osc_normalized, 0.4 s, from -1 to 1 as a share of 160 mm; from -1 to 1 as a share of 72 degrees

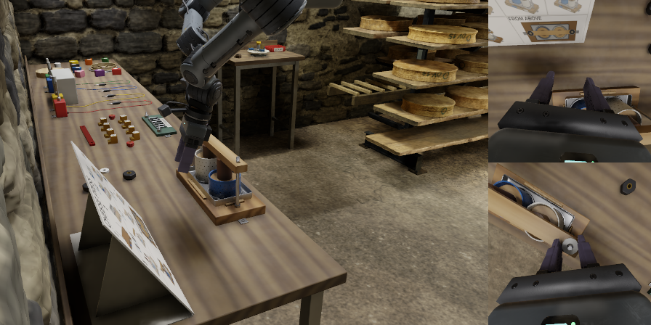R 307 -27 188, 18 24 -95, 81 -59 0, 32. L 386 260 184, 32 1 -95, 3 -100 0, 57. Base. Camera 458 1302 653, -20 -89 -41, -98 22 1

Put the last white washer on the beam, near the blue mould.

[-0.002, -0.001, 0.020, 0.000, 0.000, 0.000, 0.04, 0.000, 0.000, 0.000, 0.000, 0.000, 0.000, -0.22, 0.000, 0.000, 0.000]
